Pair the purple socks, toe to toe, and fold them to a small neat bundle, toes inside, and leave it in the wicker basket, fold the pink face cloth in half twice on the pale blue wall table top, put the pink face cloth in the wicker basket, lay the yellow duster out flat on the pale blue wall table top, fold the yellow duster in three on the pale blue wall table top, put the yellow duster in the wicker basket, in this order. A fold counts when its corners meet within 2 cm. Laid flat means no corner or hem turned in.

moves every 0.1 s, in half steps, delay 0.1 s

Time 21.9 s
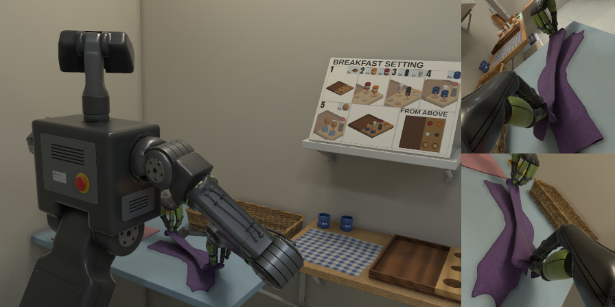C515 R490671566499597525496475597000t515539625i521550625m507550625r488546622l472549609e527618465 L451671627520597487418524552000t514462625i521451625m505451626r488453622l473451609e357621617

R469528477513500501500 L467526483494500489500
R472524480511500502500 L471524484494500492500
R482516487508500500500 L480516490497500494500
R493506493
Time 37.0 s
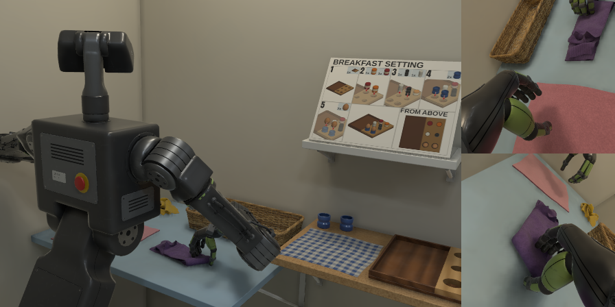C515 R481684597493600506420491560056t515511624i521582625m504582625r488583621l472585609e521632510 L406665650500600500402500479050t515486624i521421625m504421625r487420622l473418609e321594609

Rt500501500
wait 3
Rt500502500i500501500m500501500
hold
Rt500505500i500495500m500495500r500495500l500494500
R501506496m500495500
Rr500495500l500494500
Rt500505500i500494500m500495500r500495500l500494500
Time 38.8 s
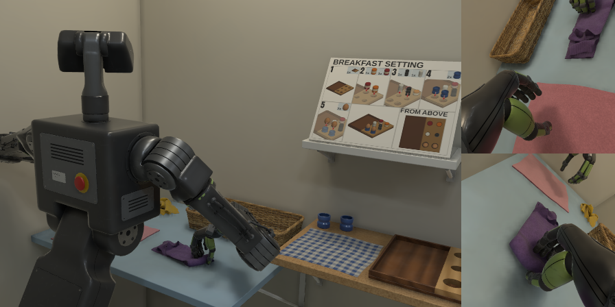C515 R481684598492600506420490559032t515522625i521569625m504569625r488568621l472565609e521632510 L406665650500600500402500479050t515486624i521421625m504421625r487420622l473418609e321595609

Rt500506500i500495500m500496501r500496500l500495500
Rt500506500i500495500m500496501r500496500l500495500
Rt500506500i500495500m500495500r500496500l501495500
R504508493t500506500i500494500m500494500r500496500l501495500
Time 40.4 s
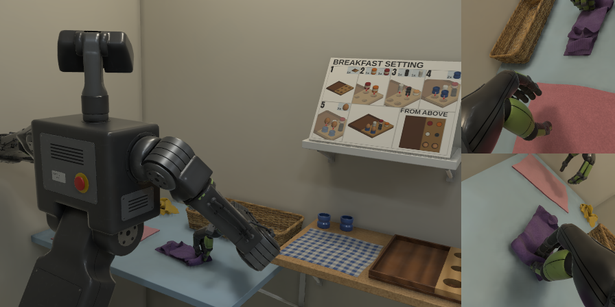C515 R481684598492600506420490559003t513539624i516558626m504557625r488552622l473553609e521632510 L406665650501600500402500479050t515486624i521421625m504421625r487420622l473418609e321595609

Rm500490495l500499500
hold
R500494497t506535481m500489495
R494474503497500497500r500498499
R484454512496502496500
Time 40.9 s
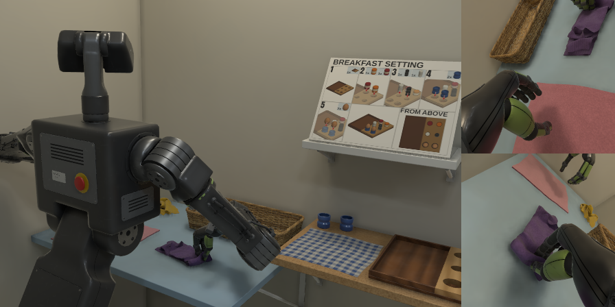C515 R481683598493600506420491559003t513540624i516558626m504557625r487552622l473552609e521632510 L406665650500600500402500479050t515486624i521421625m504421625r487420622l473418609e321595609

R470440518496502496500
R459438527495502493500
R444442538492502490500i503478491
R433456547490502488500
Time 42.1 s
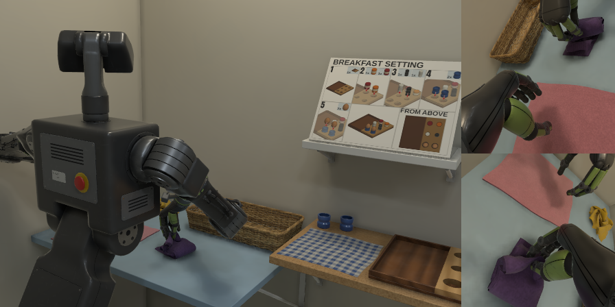C515 R452677621511599490423515562000t513540624i528551625m504558626r488550622l473551609e500627546 L406665650500600500402500479050t515486624i521421625m504421625r487420622l473418609e321594609

hold
R500500497
hold
hold
hold
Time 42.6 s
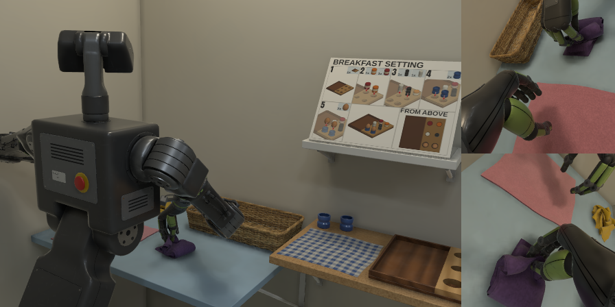C515 R451678621512599490423515562000t513540625i528551625m504558626r488550622l473551609e499627546 L406665650500600500402500479050t515486624i521421625m504421625r487420622l473418609e321594608

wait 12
R499498499
R497496500t505529486i492490495m501492496r499503500l499503501
R496496502t503506496i493504499m500505499r499511501l497513502
R496496502t502483500i495520501m500515499r500521500l499520501
R496496502t503475500i498519500r500523500l500520500
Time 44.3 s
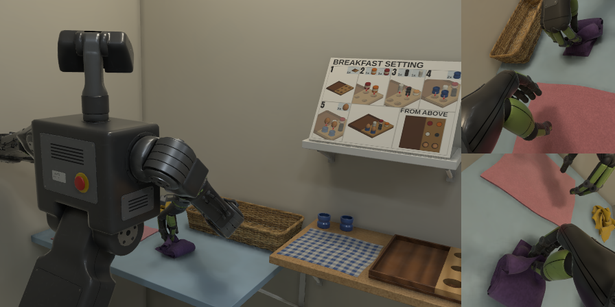C515 R450678622512599490423515562004t512541623i523557625m504562626r487557622l471559611e499627547 L406665650500600500402500479050t515486624i521421625m504421625r487420622l473418609e321594609

R496494502t503473501i497521500m500515500r501516499l500515499
R496492499t501487500i498510500m500507500r500508499l501509498
R496488499t500497500i499503500
R496470502t499502500
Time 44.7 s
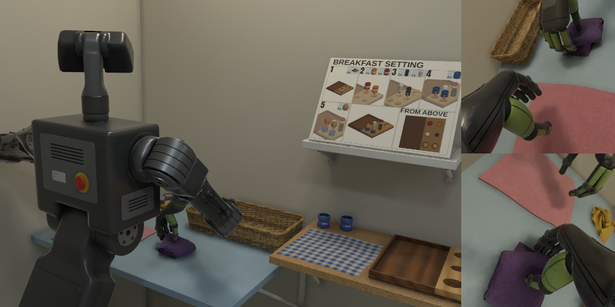C515 R449677623512599490423515562048t516515624i521578625m504577625r487576622l471577610e498626547 L406665650500600500402500479050t515486624i521421625m504421625r487420622l473418609e321594608

R494450503501500501500r500501500l501501500
R498440496506500508500
R509444487512500516500
R523466478517500523500
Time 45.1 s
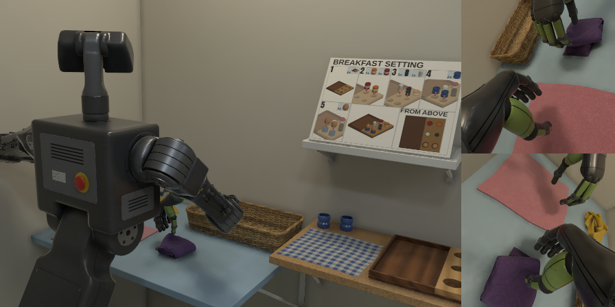C515 R448668623509599492423512563045t515517624i521577625m504577625r487577621l472579609e500625548 L406665650501600500402500479050t515486624i521421625m504421625r487420622l473418609e321594608

R531488474521500527500
R534500472524500530500
R534504469524500530500
R534506469523500532500
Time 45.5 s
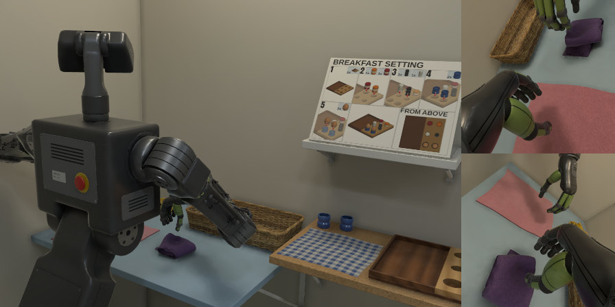C515 R454664618487599510423483562045t515517624i521577625m504577625r487577621l473579609e510633530 L406665650501600500402500479050t515486624i521421625m504421625r487420622l473418609e321594608

R533510470521500530500
R531520474521500527500
R527530479519500523500
R515536487511500515500
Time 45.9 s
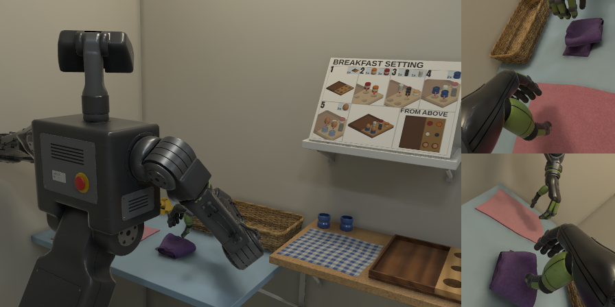C515 R460667613467591527430458557045t515517624i521577625m504577625r487577621l473579609e511639515 L406665650501600500402500479050t515486624i521421625m504421625r487420622l473418609e321594608

R505536494
R500520497
R501506499
hold
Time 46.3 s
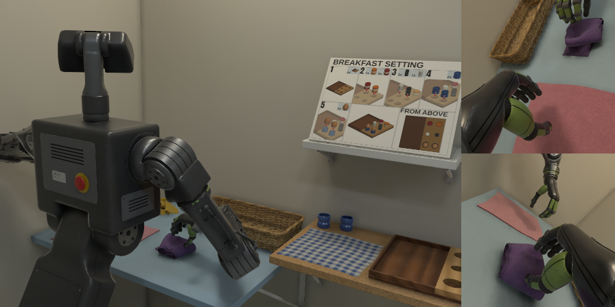C515 R461673612463588529432453556045t515517624i521577625m504577625r487577621l473579609e509640513 L406665650500600500402500479050t515486624i521421625m504421625r487420622l473418609e321594609

R500498497
hold
hold
R504508496
R511526491501502499500
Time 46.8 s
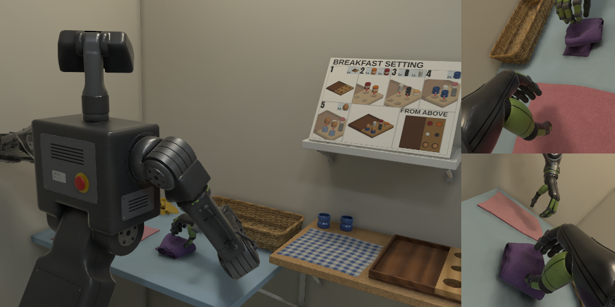C515 R461673612463588529431453556045t515517624i521577625m504577625r487577621l473579609e509640513 L406665650500600500402500479050t515486624i521421625m504421625r487420622l473418609e321594609

R514534488
R511528491
R505518494501500499500
R501510496
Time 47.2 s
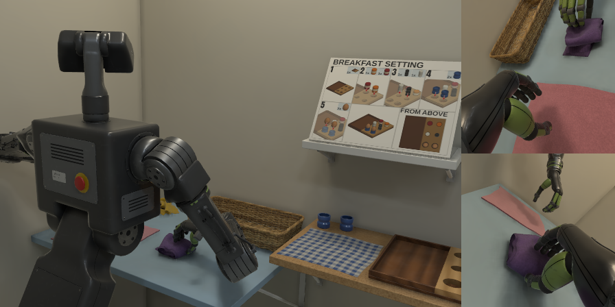C515 R463680610464588530432453556045t515517624i521577625m504577625r487577621l473579609e508642511 L406665650500600500402500479050t515486624i521421625m504421625r487420622l473418609e321594609

R499504499
hold
R499500499
R499502499
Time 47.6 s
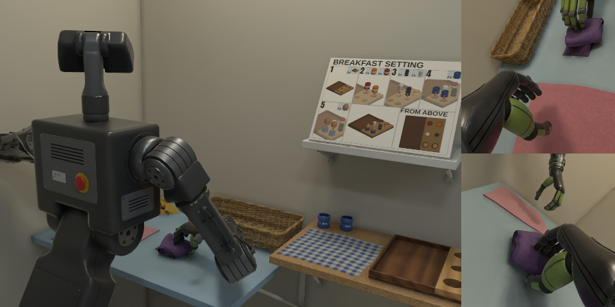C515 R463681610464588530431453556045t515517624i521577625m504577625r487577621l473579609e507642511 L406665650500600500402500479050t515486624i521421625m504421625r487420622l473418609e321594609

R499502499
R499502499
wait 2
Rt500504500i500495500m500496500r500495500l500495500
hold
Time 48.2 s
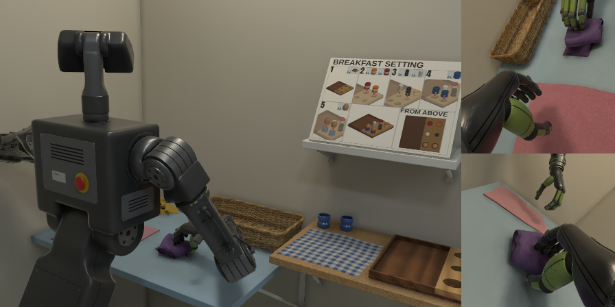C515 R463682611464589530431453556044t515518624i521577625m504577625r487577621l473579609e507642512 L406665650500600500402500479050t515486624i521421625m504421625r487420622l473418609e321595609

Ri500495500m500496500r500495500l500495500
R499500499t500503500i500495500m500496500r500495500l500495500
Rt500503500i500495500m500496500r500495500l500495500
R501500499i500495500m500496500r500495500l500495500
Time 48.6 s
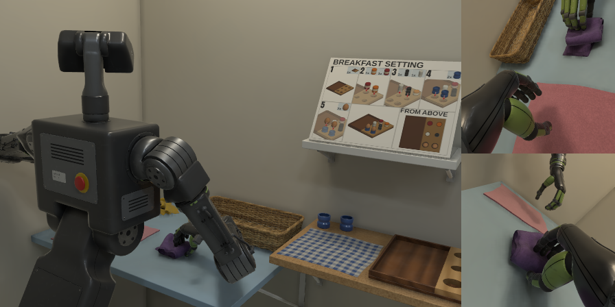C515 R463682611464588530431453556035t515522624i521571625m504572625r487571621l473573609e506642512 L406665650500600500402500479050t515486624i521421625m504421625r487420622l473418609e321595609

R501500499t500503500i500494500m500496500r500495500l500495500
R500500497t500503500i500494499m500496500r500495500l500495500
R500502497t500503500i500494499m500495500r500495500l500495500
Rt500504500i500494500m500495500r500495500l500495500
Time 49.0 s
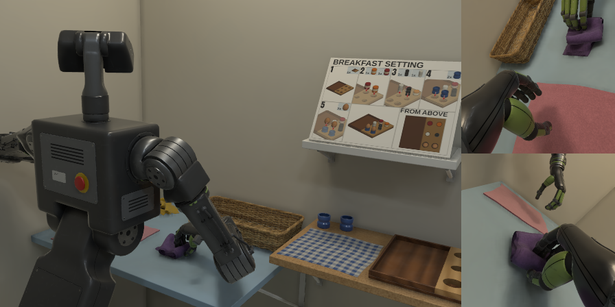C515 R462682611464588530431453556027t515525624i521566626m504568625r487565621l472566609e506642512 L406665650500600500402500479050t515486624i521421625m504421625r487420622l473418609e321594609

Rt500504500m500495500r500495500l500495500
R500502500t500504500i500494500m500495500r500495500l500495500
Rt500505500i500492499m500494500r500495500l500495500
Rt500505500i500492499m500494499r500495500l500495500
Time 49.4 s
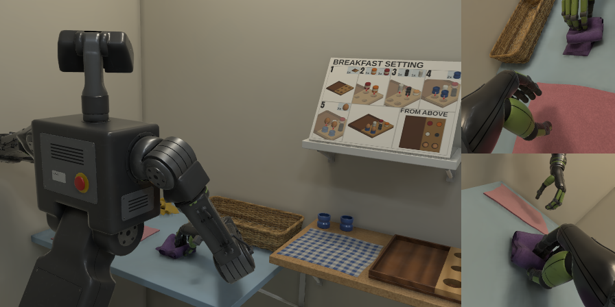C515 R462683611464588530431453556020t515528624i521562626m504563626r487559622l472560609e506643512 L406665650500600500402500479050t515486624i521421625m504421625r487420622l473418609e321594609

Rt500506500i500491499m500493499r500495500l500495500
Rt500507500i500497499m500493499r500494500l500495500
Rt499502499m500493499r501494500l500495500
Rm500493499r501494499l501495500
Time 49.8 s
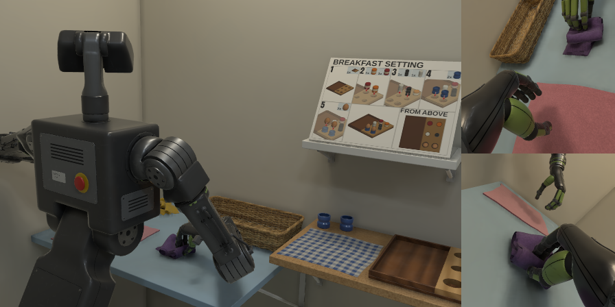C515 R462683611464588530431453556015t516529625i521559627m504559626r487554622l472554609e506643512 L406665650500600500402500479050t515486624i521421625m504421625r487420622l473418609e321595609

Rt501517495i499487496m501495497r500497499l501499500
Rt502530489i499481493m501492495r500499499
R501504496t504539483i498477491m501489494
Ri498477490m501490495
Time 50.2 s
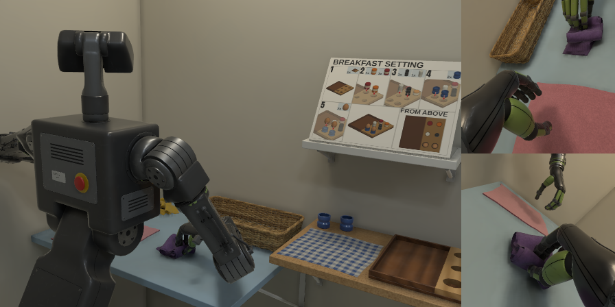C515 R462682611464588530431453556009t516533624i521557626m504557626r487550622l473551609e506643512 L406665650500600500402500479050t515486624i521421625m504421625r487420622l473418609e321595609

hold
Rm501489495r500497499l500499500
Rt503535483i495477490
hold
Rm500488495
Ri495476490r501497500l500499500
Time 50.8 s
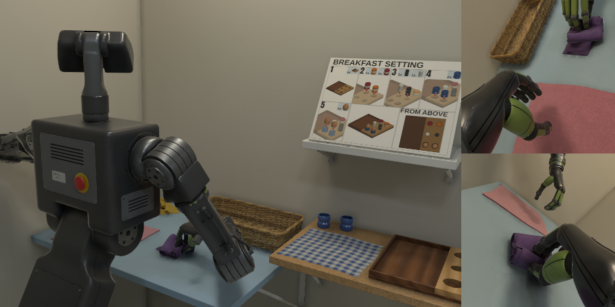C515 R462682611464588531432453556007t516535624i524557627m504557626r487551622l473550609e506643512 L406665650501600500402500479050t515486624i521421625m504421625r487420622l473418609e321595609

hold
hold
Rt504536483i497475489m501488494r500497499
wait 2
Rm502487494
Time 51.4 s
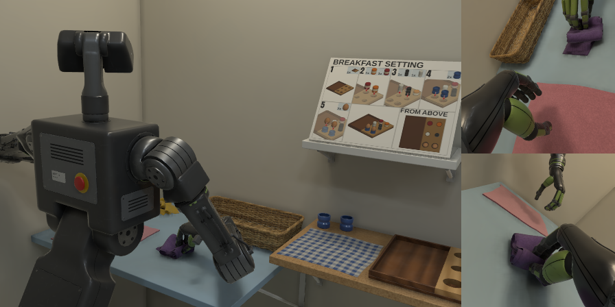C515 R462682611464588531432453555006t515535624i523557627m503556626r486549623l473549609e506643512 L406665650500600500402500479050t515486624i521421625m504421625r487420622l473418609e321595609

Ri496475489
hold
R504490498499504499500
R510468498496510499500t504537482
R517444502496516496500i496475489
R520424505496520496500r501498499
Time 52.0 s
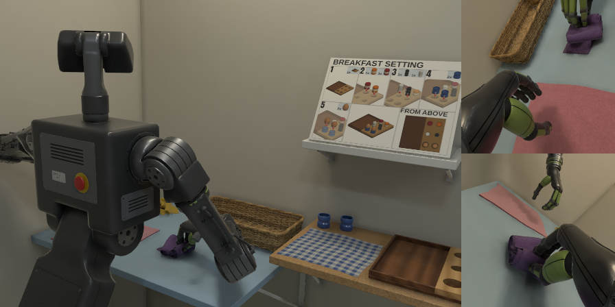C515 R463679611465589530433454559006t515535624i522556627m503556626r486549623l473549609e508642511 L406665650501600500402500479050t515486624i521421625m504421625r487420622l473418609e321595609

R529418507494524495500i496475489
R537422510493528496500m502487494
R547432513494532497500
R556442519496534499500
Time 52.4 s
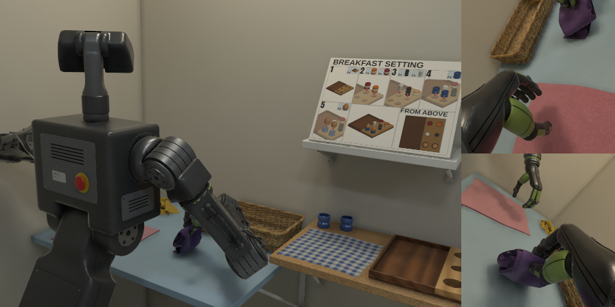C515 R470663614474591532444459572005t515535625i523555627m503556626r487549623l473549609e514638510 L406665650501600500402500479050t515486624i521421625m504421625r487420622l473418609e321594609

R563452520496534499500
R568460521494534497500
R569462522494536497500
R569462522496536499500
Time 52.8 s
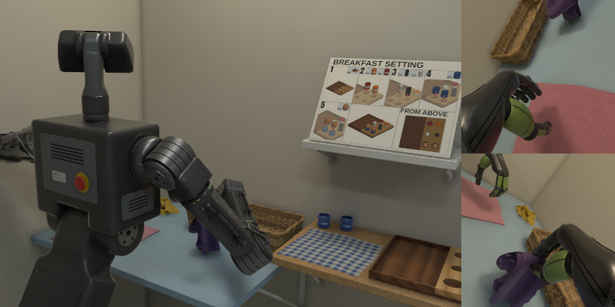C515 R486652619486593533467464587005t514535624i523554627m505556626r487549623l473549609e517635512 L406665650500600500402500479050t515486624i521421625m504421625r487420622l473418609e321594609

R569462522496536499500
R569462522496536499500
R569466525496534499500
R575470531497534497500
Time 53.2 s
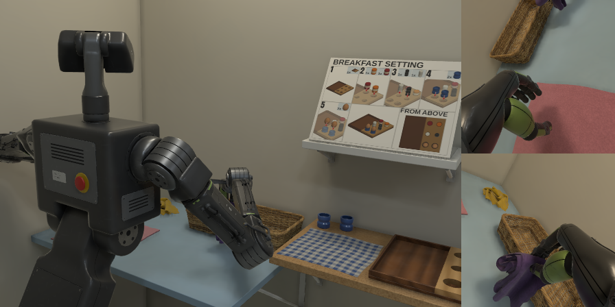C515 R500645624494594533489467594004t513535624i522554627m505556626r487550623l473549609e517634516 L406665650500600500402500479050t515486624i521421625m504421625r487420622l473418609e321594608

R580478537500534497500t507537482
R583490543501534499500
R584500547504530498500
R583506551506528497500
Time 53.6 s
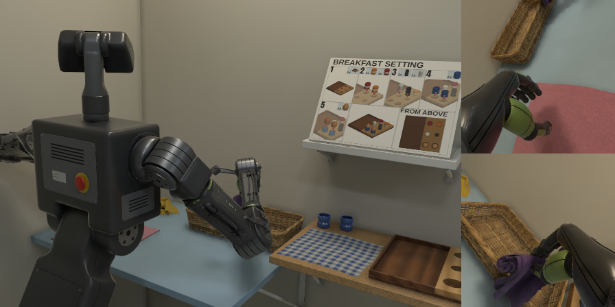C515 R518640632504595532513468594004t512535624i522553627m505556626r487550623l473549609e517631523 L406665650500600500402500479050t515486624i521421625m504421625r487420622l473418609e321594608

R583510551506526497500
R583510551507526495500
R582510553508526497500r502493496
R579510553507526498500
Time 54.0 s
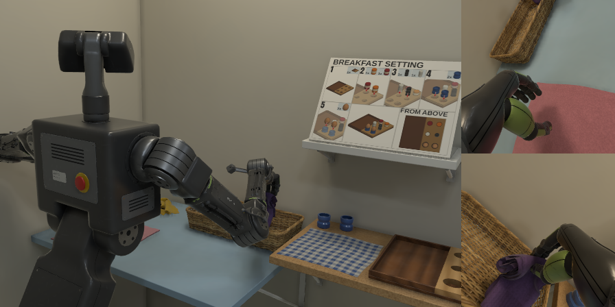C515 R539643645513593534533464587004t511535624i522553626m505556627r487550623l473549609e514625536 L406665650500600500402500479050t515486624i521421625m504421625r487420622l473418609e321594608

R570510545506524497500
R555506534506518497500r501495498
R533502520504510498500r501496498
hold
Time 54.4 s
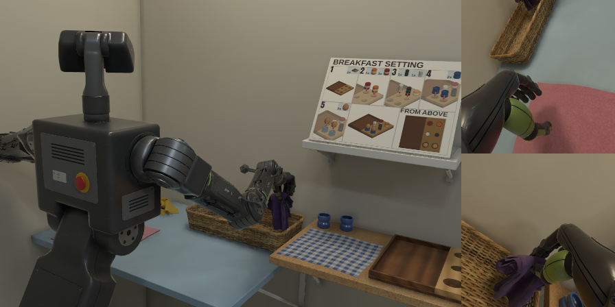C515 R553645654519592534545461580004t511535624i522553626m505556627r488548622l473549609e512619544 L406665650500600500402500479050t515486624i521421625m504421625r487420622l473418609e321594608

R503498497501502499500
hold
hold
hold
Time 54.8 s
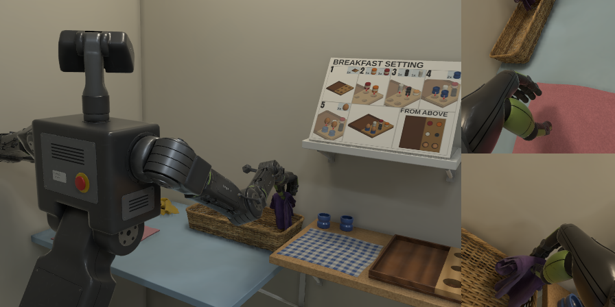C515 R554645655520592535546460579004t511535624i522553626m505556627r488549622l473549609e512618546 L406665650500600500402500479050t515486624i521421625m504421625r487420622l473418609e321594608

hold
R500498497
hold
hold
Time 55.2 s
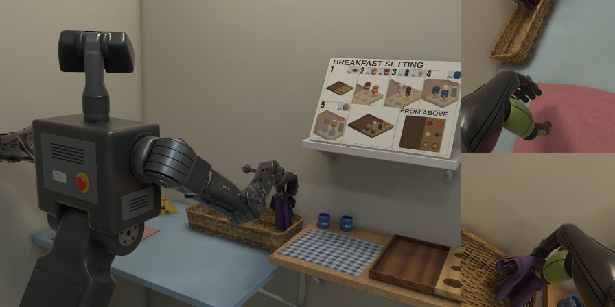C515 R554645655520592535546460579004t511535624i522553626m505556627r488549622l473549609e512618546 L406665650500600500402500479050t515486624i521421625m504421625r487420622l473418609e321594608

hold
hold
hold
hold
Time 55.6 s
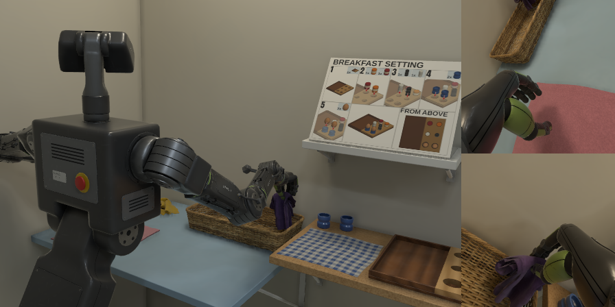C515 R554646655520592535546460579004t511535624i522553626m505556627r488549622l473549609e512618546 L406665650500600500402500479050t515486624i521421625m504421625r487420622l473418609e321594608

hold
hold
hold
hold
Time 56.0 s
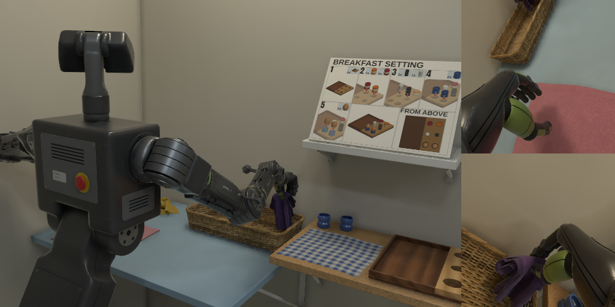C515 R554646655520592535546460579004t511535624i522553626m505556627r488549622l473549609e512618546 L406665650500600500402500479050t515486624i521421625m504421625r487420622l473418609e321594608

hold
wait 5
R500516497
R500538500501500499500
R500556500
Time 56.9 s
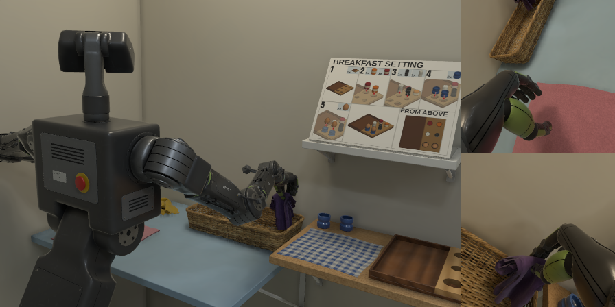C515 R554648655520592535546460579004t511535624i522553626m505556627r488549622l473549609e511618546 L406665650500600500402500479050t515486624i521421625m504421625r487420622l473418609e321594608

R499564499
R492564490497500503500
R488556481493500505500
R483544471489500506500
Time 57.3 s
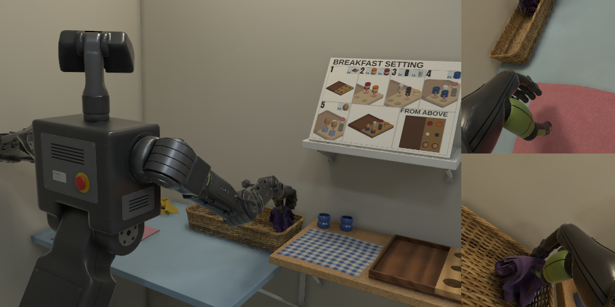C515 R554661655520592534546461580004t511535624i522553626m505556627r488549622l473549609e508620547 L406665650500600500402500479050t515486624i521421625m504421625r487420622l473418609e321594608

R480536466485500508500
R478532461488500508500
R480530460489500506500
R480528460490500505500
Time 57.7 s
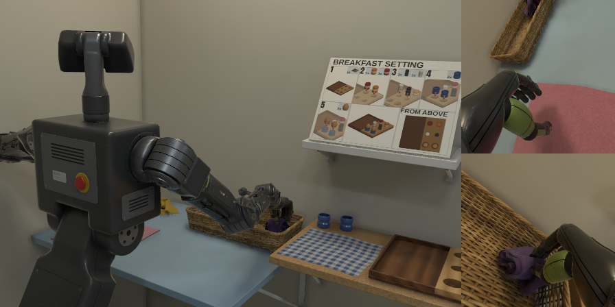C515 R549670648515596526548470583004t511535624i522553626m505556627r488549622l473549609e508625543 L406665650501600500402500479050t515486624i521421625m504421625r487420622l473418609e321594608

R480524466493500505500
R483520471493500505500
R488514475494500503500
R492508485
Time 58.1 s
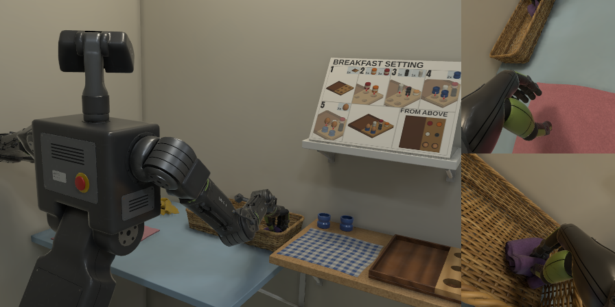C515 R545676640512597520548477584004t511535624i522553626m505556627r488548622l473549609e507630537 L406665650500600500402500479050t515486624i521421625m504421625r487420622l473418609e321594608

R497504492499500501500
R500500497
hold
hold
hold
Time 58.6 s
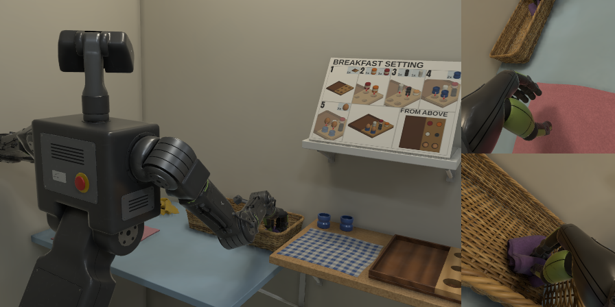C515 R544677639511598518548478585004t511535624i522553626m505556626r488548622l473549609e507631535 L406665650500600500402500479050t515486624i521421625m504421625r487420622l473418609e321594608

Re506494503
Re520486499
R500500497e530480497
R500500497e532478497
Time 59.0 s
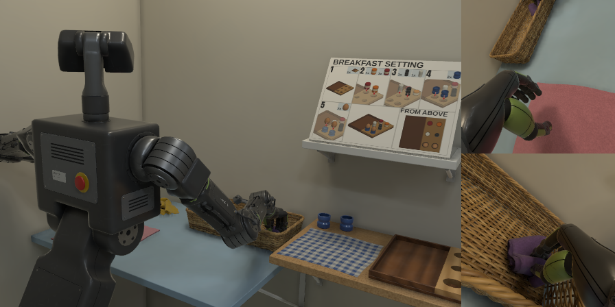C515 R544677639511598518549478585004t511535624i522553626m505556626r488548622l473549609e509630535 L406665650501600500402500479050t515486624i521421625m504421625r487420622l473418609e321594608

Re531474499
Re530472500
Re528472502
R500500497e526470504
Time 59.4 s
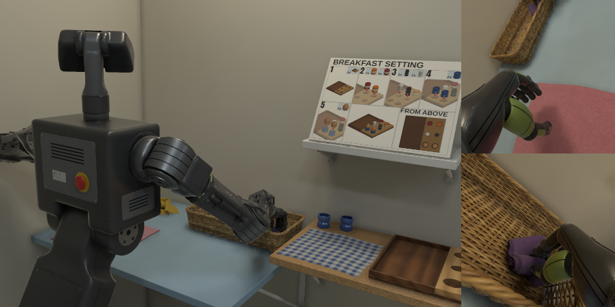C515 R544677639511598519549478585004t511535624i522553626m505556626r488548622l473549609e517623534 L406665650501600500402500479050t515486624i521421625m504421625r487420622l473418609e321594608

Re524468506
Re523468507
R498500496e520468508
Re517468511 Lt500496500i500503500m500503500r500504500l500505500
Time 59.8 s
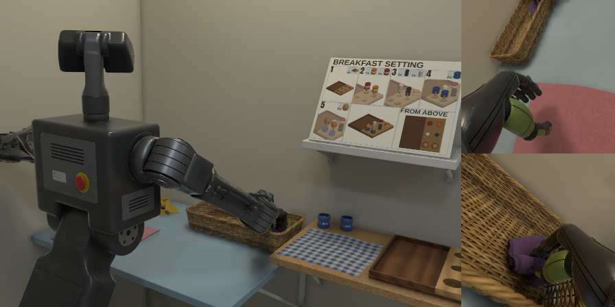C515 R544677639512598519549478585004t511535624i522553626m505556626r488548622l473549609e522618534 L406666650500600500402500479050t515486624i521421625m504421625r487420622l473418609e321594608

Rt506528489i497486494m500493496r500503500l498505501 Lt500494500i500510500m500510500r500510500l500506500
Rt504502498i499508500m499510499r499517502l497517502 Li500505500r500505500l500506500
Rt504481500i499525500m499523499r499528502l499531501 Lt500496500i500505500m500505500r500506500l500506500
R501498499t504475500i501527499r500529500l501525500 Lt500496500i500503500m500502500
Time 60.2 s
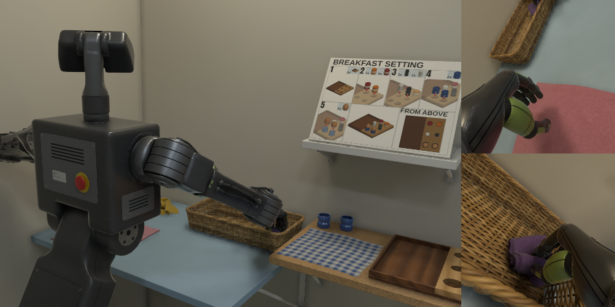C515 R543677639511598519549478585010t512535624i521558627m504561626r487559623l470560611e524614535 L406665650501600500402500479037t515481624i521428625m504429625r487427622l473425609e321594608

Rt502473499i500523497m500517499r501518498 Lt500496500
Rt500488500i500510499r501509498l502508498 Lt500499500i500501500
Rt500498500i500502500m500504500r500502499 Lt500493499i500504500m500503500
Lt500498500i500501500m499500500
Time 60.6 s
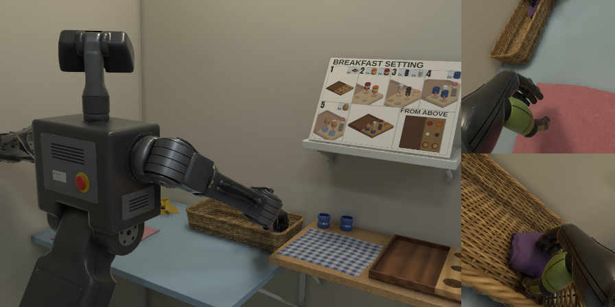C515 R544677639511598518549478585059t515508624i521584625m504582625r488583622l472582610e524614535 L406665650500600500402500479032t515477624i521430625m504430625r487430622l473428609e321594608

Lm500499500
R500496497 Li500498500m500499500
R501496499 Lt500501500
R501496499
hold
